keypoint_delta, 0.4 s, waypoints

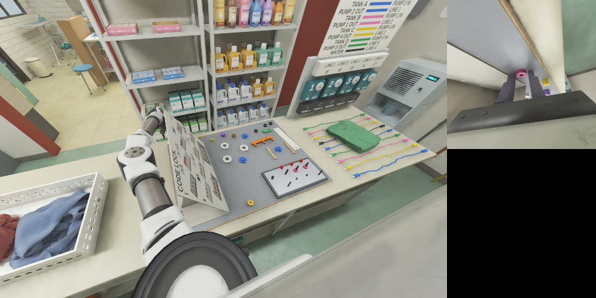R -196 601 616, 57 82 1, -1 0 100, 28. Base. Camera 630, 0 73 68, 100 0 0

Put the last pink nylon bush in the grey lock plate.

R500500500500500516500500484 B500500500
